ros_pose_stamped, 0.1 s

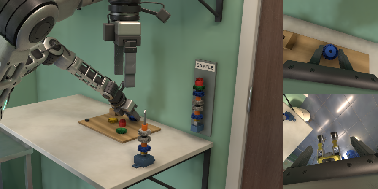R 383 -128 1226, 0 0 -100, 0 -100 0, 110. L 575 581 875, 59 39 -71, 56 -83 0, 43. Base. Camera 225 -895 1402, 24 93 -27, 97 -25 3
right_pose: {position: {x: 0.3827, y: -0.1280, z: 1.2259}, orientation: {x: -1.000, y: 0.000, z: 0.001, w: 0.000}}
right_gripper: {position: 0.1100}
left_pose: {position: {x: 0.5753, y: 0.5812, z: 0.8747}, orientation: {x: -0.883, y: -0.272, z: -0.366, w: 0.111}}
left_gripper: {position: 0.0429}
base: {forward: 0.0000, left: 0.0000, turn_left: 0.000}

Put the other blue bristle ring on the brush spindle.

right_pose: {position: {x: 0.3823, y: -0.1284, z: 1.2261}, orientation: {x: -1.000, y: 0.000, z: 0.000, w: 0.000}}
left_pose: {position: {x: 0.5736, y: 0.5704, z: 0.9147}, orientation: {x: -0.885, y: -0.264, z: -0.367, w: 0.108}}
left_gripper: {position: 0.0329}
base: {forward: -0.0001, left: 0.0000, turn_left: 0.000}
